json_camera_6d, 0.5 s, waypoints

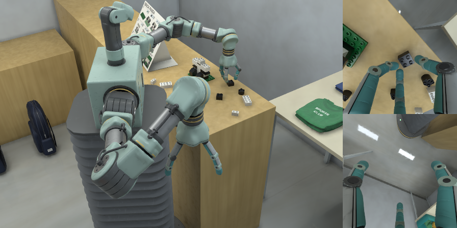R 63 135 1086, 5 80 60, 88 -32 36, 142, tips 0 -82 147, 71 41 147, -71 41 147. L 298 -187 2006, 5 80 59, 97 -17 16, 29, tips 0 45 146, 10 -6 146, -10 -6 146. Base. Camera 2048, -5 -80 -59
{"right": {"position": [0.063, 0.135, 1.086], "rotation": [-0.477, -0.506, 0.719, 0.877, -0.322, 0.356], "gripper": 0.142, "thumb": [0.000, -0.082, 0.147], "index": [0.071, 0.041, 0.147], "middle": [-0.071, 0.041, 0.147]}, "left": {"position": [0.298, -0.187, 2.006], "rotation": [-0.228, -0.568, 0.791, 0.972, -0.174, 0.156], "gripper": 0.029, "thumb": [0.000, 0.045, 0.146], "index": [0.010, -0.006, 0.146], "middle": [-0.010, -0.006, 0.146]}, "base": [0.000, 0.000, 0.000]}

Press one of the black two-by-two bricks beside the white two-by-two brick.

{"right": {"position": [0.063, 0.135, 1.086], "rotation": [-0.477, -0.506, 0.719, 0.877, -0.322, 0.356], "gripper": 0.142, "thumb": [0.000, -0.082, 0.147], "index": [0.071, 0.041, 0.147], "middle": [-0.071, 0.041, 0.147]}, "left": {"position": [0.299, -0.169, 2.019], "rotation": [-0.220, -0.569, 0.793, 0.974, -0.170, 0.149], "gripper": 0.030, "thumb": [0.000, 0.045, 0.147], "index": [0.010, -0.006, 0.146], "middle": [-0.010, -0.006, 0.146]}, "base": [0.000, 0.000, 0.000]}
